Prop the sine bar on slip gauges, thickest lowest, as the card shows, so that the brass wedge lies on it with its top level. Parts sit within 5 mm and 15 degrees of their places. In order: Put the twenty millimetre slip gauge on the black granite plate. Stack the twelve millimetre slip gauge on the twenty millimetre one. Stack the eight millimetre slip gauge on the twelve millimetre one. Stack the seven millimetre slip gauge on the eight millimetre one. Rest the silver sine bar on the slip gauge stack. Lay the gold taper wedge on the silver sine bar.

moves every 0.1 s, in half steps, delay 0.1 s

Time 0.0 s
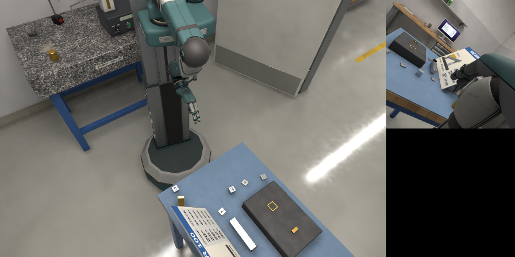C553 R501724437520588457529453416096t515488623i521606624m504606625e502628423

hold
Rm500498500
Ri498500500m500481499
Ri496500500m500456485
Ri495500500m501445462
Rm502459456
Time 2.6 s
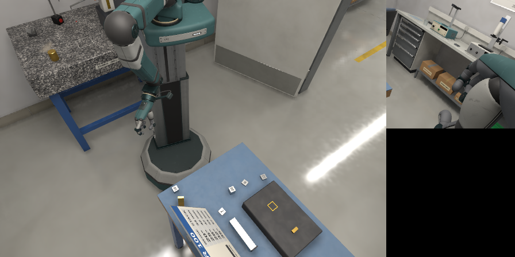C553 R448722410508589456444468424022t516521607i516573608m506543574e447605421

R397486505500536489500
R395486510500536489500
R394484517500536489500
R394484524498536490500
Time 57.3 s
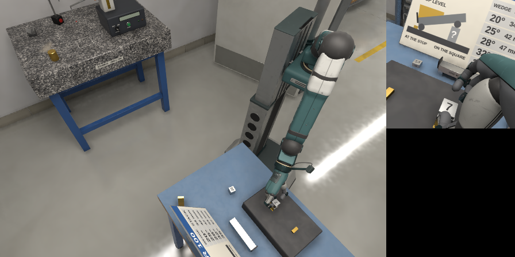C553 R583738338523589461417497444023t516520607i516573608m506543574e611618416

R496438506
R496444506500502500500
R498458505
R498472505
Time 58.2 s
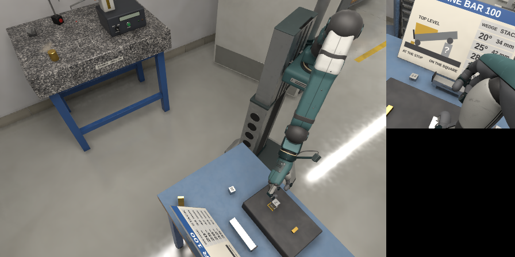C553 R582722340523589461417497445023t516520606i516573608m506543574e614605424

Rt501496508i500508510m499501511
Rt503485516i501520517m498511532
Rt500475515i503526513m498540546
Rt498474508i504519506m499559537
Rt498483501i504508501m500551517
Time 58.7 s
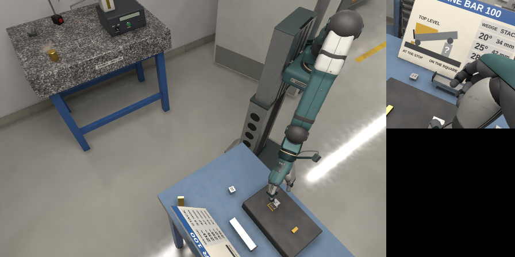C553 R582722340523589461417497445054t518506622i517594624m505555608e614605424

Rt498492499i502505499m500524502
Ri501503499m500509499
hold
B497500504
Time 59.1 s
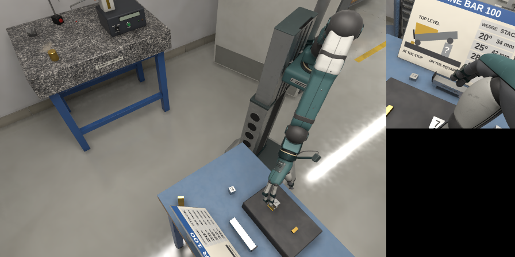C553 R582722340523589461417497445096t515488623i521605624m504603625e614605424

B485500514
B470499529
B457498541
B452498545
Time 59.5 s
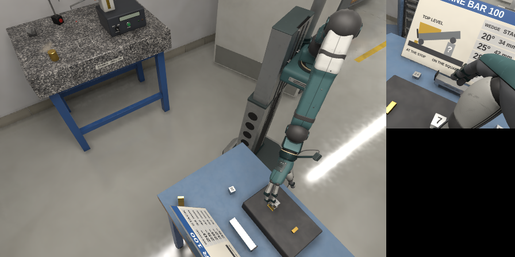C553 R584723342524589462419497441096t515488623i521606624m504606625e612605427

R502500499 B455498541
B465499533
R504500498 B481500518
R500500500 B490500505
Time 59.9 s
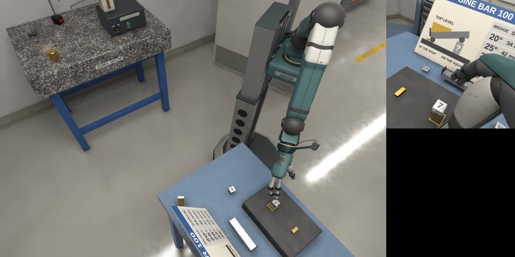C553 R587722349529589465427497432096t515488623i521606624m504606625e605605437

B483500501
B468500502
B455500503
B448500504
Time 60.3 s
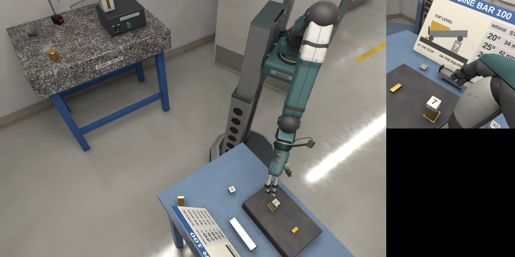C553 R583723352529589466428497431096t515488623i521606624m504606625e599605441

R502500499 B447500505
B452500505
B462500503
B476500502
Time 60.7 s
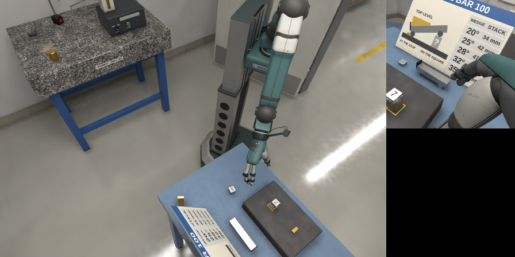C553 R564722364530589466429497430096t515488623i521606624m504606625e580605452

hold
hold
hold
hold
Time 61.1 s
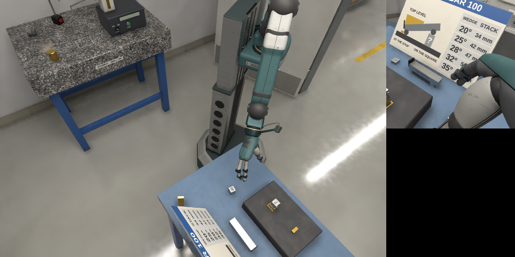C553 R560722366530589466429497430096t515488623i521606624m504606625e575605455

hold
hold
hold
R492508482497504497500t500509501i500487501m500489500
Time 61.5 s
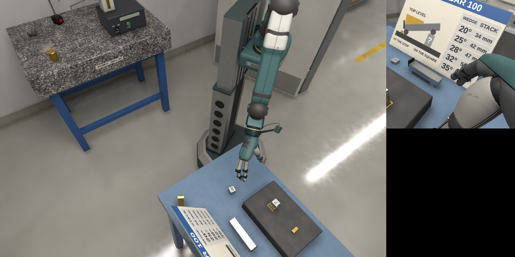C553 R560722366530589466429497430096t515488623i521606624m504606625e575605455

R481516463493508494500t500511501i500484501m500487500
R474528444490512492500t500514501i500487501m500487501
R467536432486516489500t500512500i500489500m500487500
R461540428483518488500t500512500i500490500m500488500
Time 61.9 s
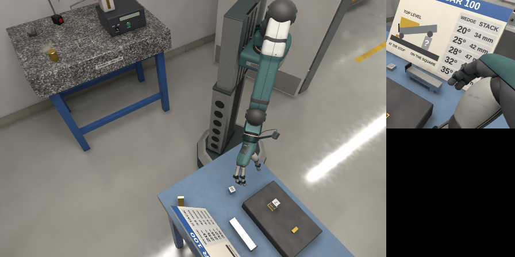C553 R557726359531586460425497434078t515499624i521591625m504594625e574612450

R456544428481518487500t500501500i500501500m499500500
R455550430478518486500t500506500i500498500m500499500
R458554436478520486500t500504500i500497500m500496500
R460550446480518485500t500504500i500497500m500495500
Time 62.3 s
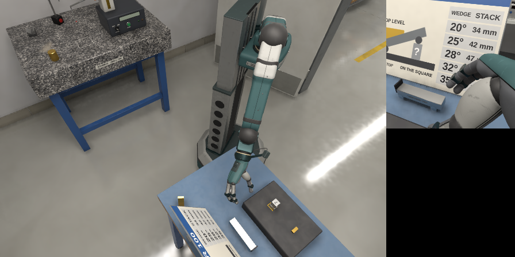C553 R548735342534577446417497445064t515507625i521586626m504587625e569629442

R463544457483516486500t500501500m500499500
R471534474487512491500t500506500i500497500m500499500
R480524485491508495500t500502500i500498500m500498500
R488512492495504498500t500504500i500497500m500497500
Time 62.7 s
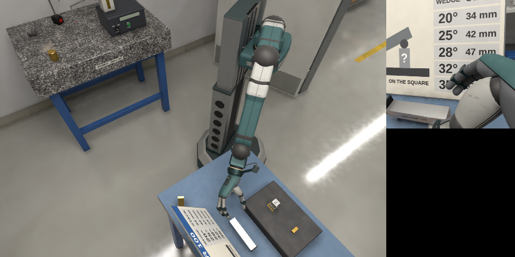C553 R542744332534566433411500454055t515512625i521582626m504582625e566646437

Rt500499500i501500500m500499500
hold
Ri500501500
R501500497i500500499
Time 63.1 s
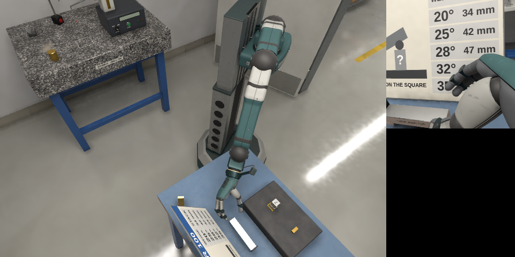C553 R540746331534564431410500456051t515514625i522580626m504580625e566649437

R509508481501496502500m500499500
R518518461503494503500
R525528445506490504500
R530532440509490505500i500500501
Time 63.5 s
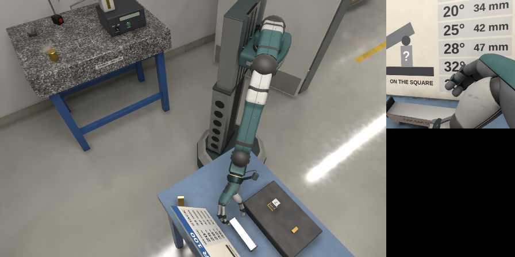C553 R543748325535566434412500453051t515514625i521580625m504580625e567653436

R528530455506492504500
R519526469503494501500
R513524481
R509522487
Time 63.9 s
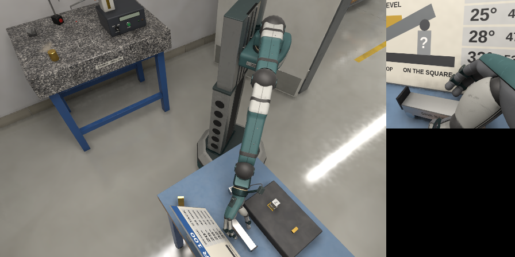C553 R548755316538570439415500448051t515514625i521580626m504579625e570669435

R506512493
R501504497
hold
hold
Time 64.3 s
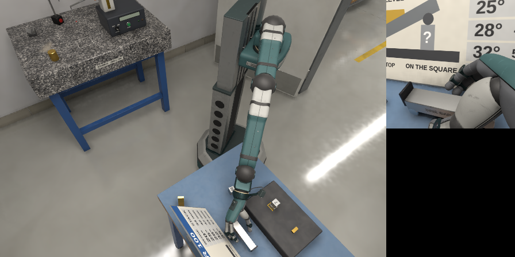C553 R549757315538569439415500447051t515514625i521580626m504579625e571675436

Rt500505500i500495500m500495500
hold
Rt500505500i500494500m500495500
Rt500504500i500494500m500495500
Rt500504500i500493500m500495500
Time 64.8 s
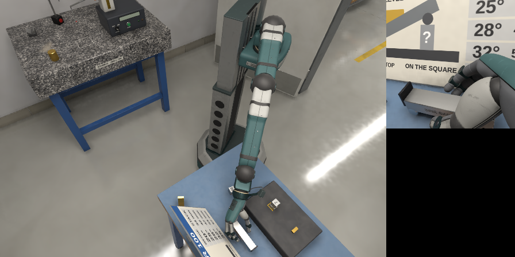C553 R549757315538569439415500448042t515518625i521575626m504575625e571675436

Rt500504500i500493500m500495500
Rt500505500i500493500m500495500
Rt500505500i500493500m500495500
Rt500505500m500495500
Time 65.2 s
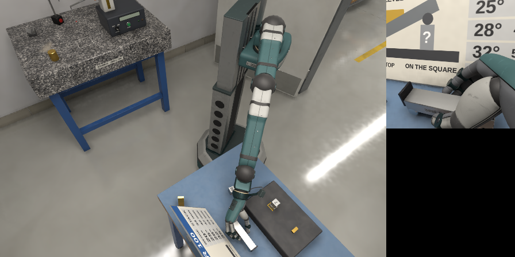C553 R549757315538569439415500448030t515523625i521567626m504568625e571675436

Rt500505500i500499499m500495500
Rt500505499i499494498m500499499
Rt501513496i499488496m500497498
Rt501521494i499483495m500493497
Rt502522493i499482494
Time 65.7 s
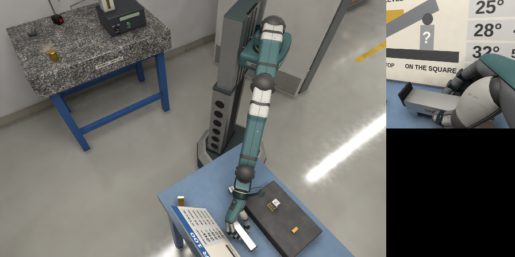C553 R549757314538569439415500448023t516527624i521564626m504566625e571676436

R501496502m500492497
R501474502
R502446505501498502500
R508420523507492510500
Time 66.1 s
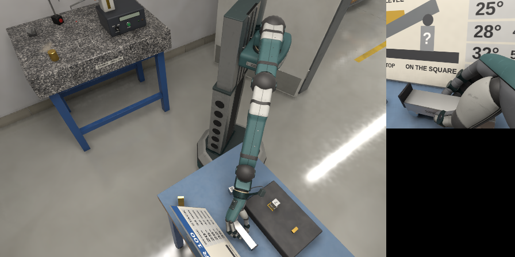C553 R549755315538570439415500447023t514527624i520563626m504565625e571673435

R519414551514486516500
R526420572516484517500
R529430583519482518500
R530438590518482516500
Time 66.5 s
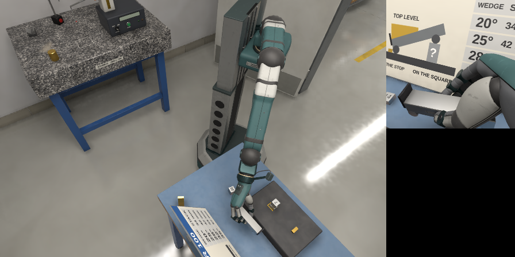C553 R553739327535579450421497439023t514526624i520563626m504565625e571645436

R530444592516484515500
R529450594515484513500
R530454596514486511500
R530458596514486511500
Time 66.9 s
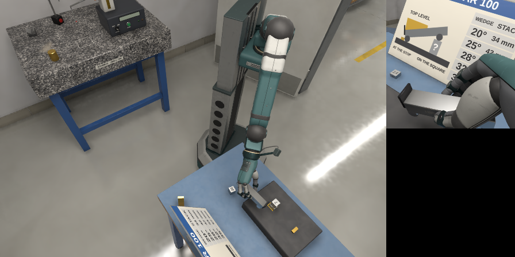C553 R558729348531587463429495430023t514526624i520563626m504565625e574621444

R528460597514486511500t505523493
R527464600513486509500
R527468600510488508500
R525474590510488508500
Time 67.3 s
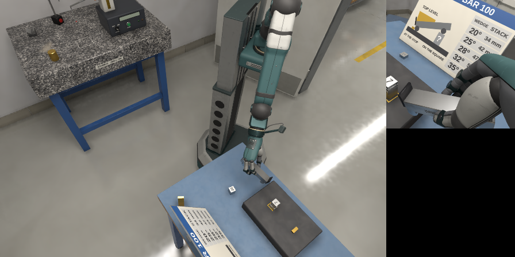C553 R564722370527592473436496423023t515526625i520563626m504565625e577605455

R521478576510490507500
R516484554506492504500
R511490534505496502500
R505492515
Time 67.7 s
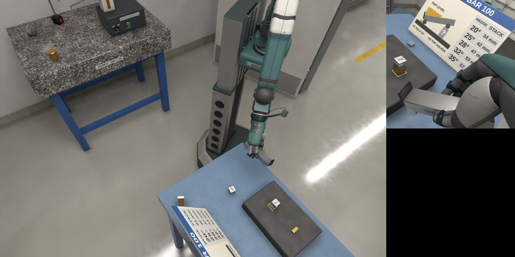C553 R568719385524595479441497419023t515526625i520563626m504564625e579596464

hold
R500496500
hold
hold
B505500497
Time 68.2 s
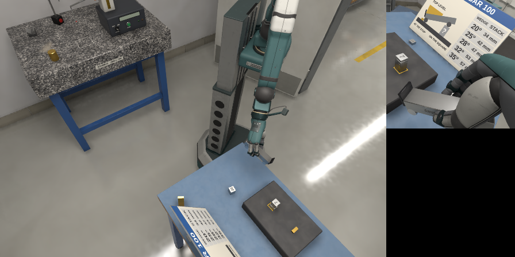C553 R568719386524595481442498419023t515526625i520563626m504564625e580595465

B513500492
B523500485
B533499479
B542499473
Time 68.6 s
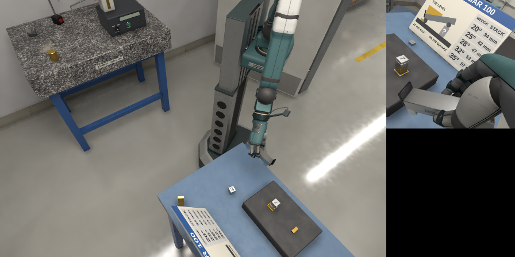C553 R570719383524595480440499420023t515526625i520563626m504564625e583595462

B549499470
B555498466
R500496500 B560498462
B565498461
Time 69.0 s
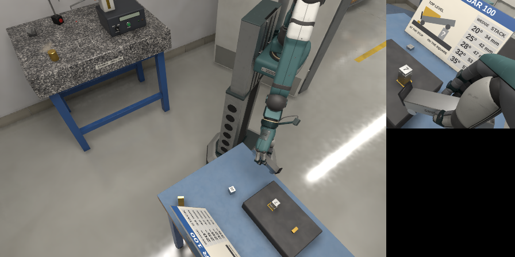C553 R574719374522595478433498426023t515526625i520563626m504564625e595595452

B568497459
B569497458
B568497460
B567498461
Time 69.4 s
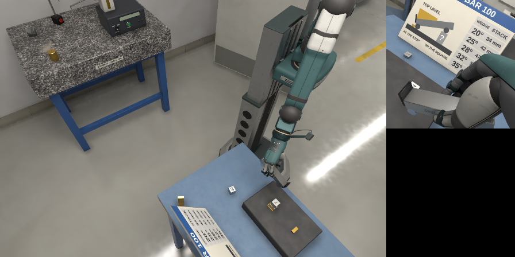C553 R580719360519595475424498435023t515526625i520563626m504564625e610595435

B564498462
B559498463
B554498466
B546498472
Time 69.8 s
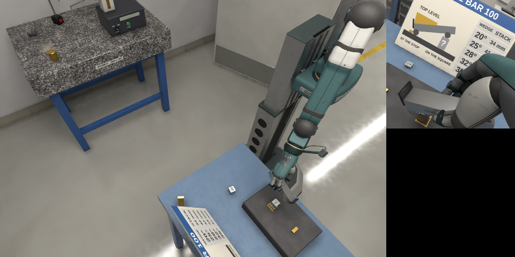C553 R585719346516595473417498444022t515526625i520563626m504564625e623595417

B539499477
Rt502523493i500484495m501494498 B530499484
R501494502 B521499488
B511499493
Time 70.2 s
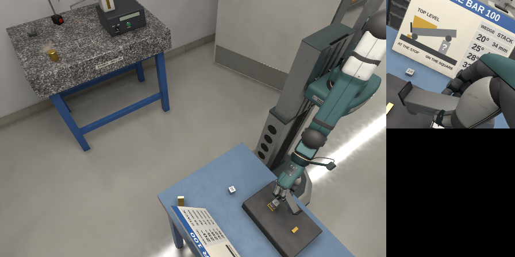C553 R586719337514595472413498450023t515526625i521563626m504564625e630595404

R500494504
hold
hold
hold
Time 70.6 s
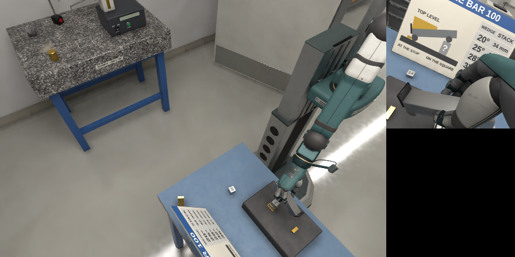C553 R587719336514595472413499451023t514526624i521563626m504565625e631595402

hold
hold
hold
R503512492500498500500t504523492m500493497 B500500500
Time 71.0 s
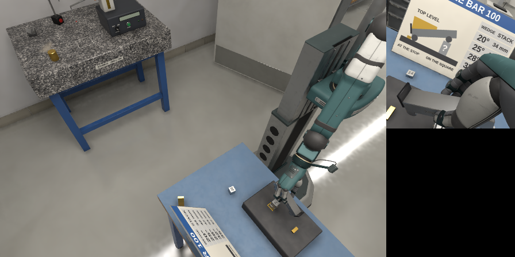C553 R587719336514595472413499451023t514526624i521563626m504565625e631595403

R507532481500496500500
R512548473500494500500
R513552470498494501500
R512550479498496501500
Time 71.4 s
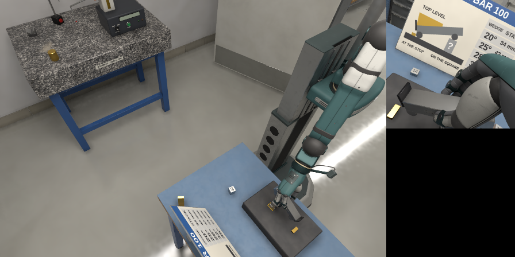C553 R588726332515595473414499449022t515526624i522563626m504565625e629600397

R509540487
R506528493500498500500
R503520497
R502514499
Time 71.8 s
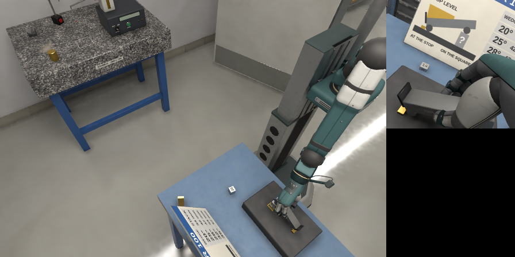C553 R590736328515595472415498447022t515526624i522563626m504565625e626607391

R502508499
R503502501
hold
hold
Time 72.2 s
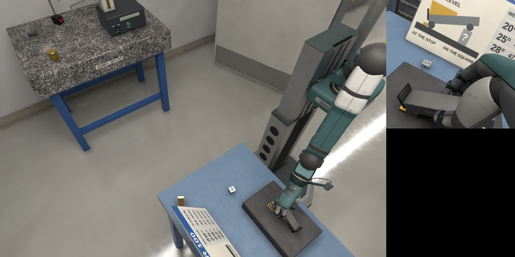C553 R590739328515595472415498447022t515526624i522563626m504565625e625610389

R500502500t503517495i499488496m500495498
Rt501506499i500496499m500498499
R501500502500500500500t500499500i500501500m500501500
Rt500497500i500503500m500503500
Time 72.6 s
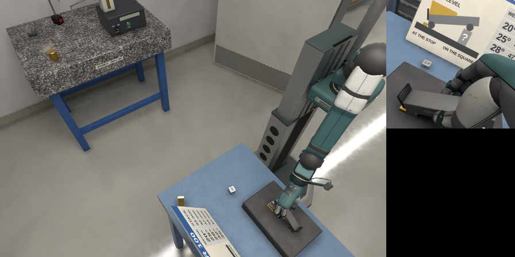C553 R590739328515595472415498447024t515525624i522564626m504565625e625610389

Rt500496500i500505500m500505500
Rt500487500i500516499m500514500
Rt500491500i500514499m500511500
Rt500495500i500509499
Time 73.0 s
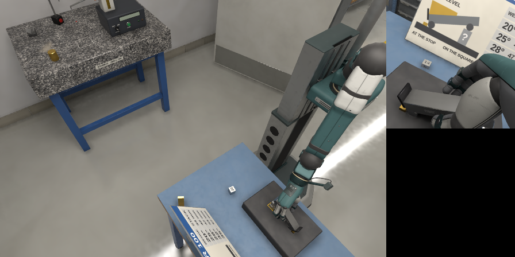C553 R590739328515595472415498447043t515517624i522574626m504575625e625610389

Ri500502500
hold
R500496500i499499500
R500474500
R498450501i500499500
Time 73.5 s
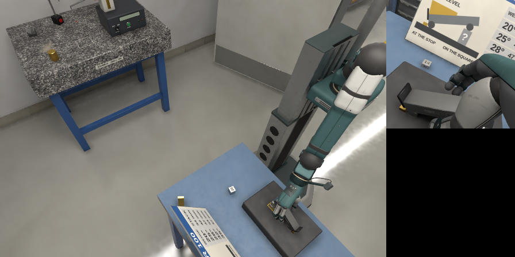C553 R590739328515595472415498447049t515515624i521579625m504579625e625610389

R503440507502496504500
R508442512506488508500
R513464514508480514500
R516488515511474519500
